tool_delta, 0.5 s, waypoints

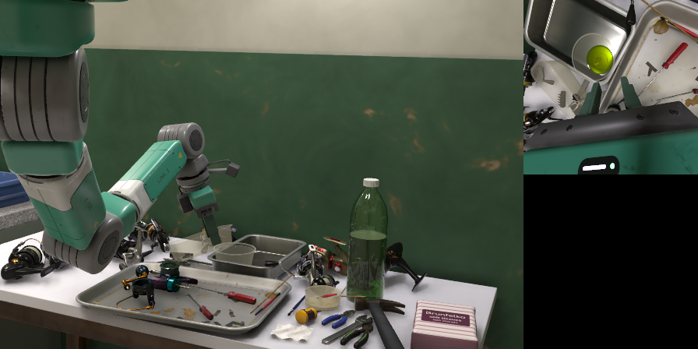R -94 379 1395, 29 93 21, 31 12 -94, 36. Camera 1236, 1 17 99, 100 -3 0

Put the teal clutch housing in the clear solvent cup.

R424541482491513570500
